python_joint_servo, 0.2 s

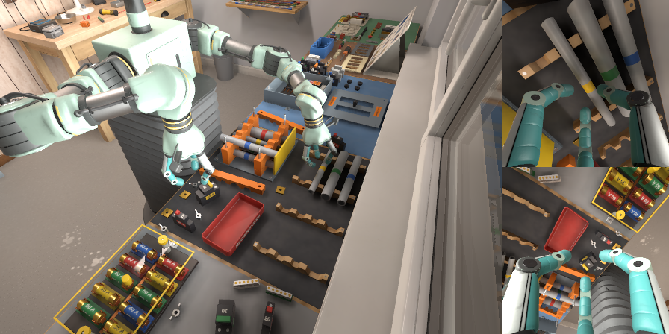R joints 119 59 -104 106 -113 118 6, 449 -337 1011, 0 0 -100, -100 0 0, 50, tips 0 -33 147, 28 16 147, -29 17 147. L joints 80 11 -82 61 -143 97 21, 667 63 818, 26 0 -97, 97 0 26, 41, tips 0 29 147, 24 -15 146, -25 -14 146. Torso joints 289. Base. Camera 812 -667 1492, -36 61 -70, 88 48 -4
right.servo_j([2.072, 1.028, -1.816, 1.851, -1.979, 2.064, 0.111])
right.gripper.move(0.050)
right.move_thumb(0.000, -0.033, 0.147)
right.move_index(0.028, 0.016, 0.147)
right.move_middle(-0.029, 0.017, 0.147)
left.servo_j([1.390, 0.190, -1.429, 1.068, -2.494, 1.688, 0.368])
left.gripper.move(0.041)
left.move_thumb(0.000, 0.029, 0.147)
left.move_index(0.024, -0.015, 0.146)
left.move_middle(-0.025, -0.014, 0.146)
torso.move(0.289)
base.move(0.000, 0.000, 0.000)

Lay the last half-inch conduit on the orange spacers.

left.servo_j([1.335, 0.153, -1.424, 0.970, -2.500, 1.608, 0.352])
left.move_index(0.025, -0.015, 0.146)
left.move_middle(-0.025, -0.015, 0.146)
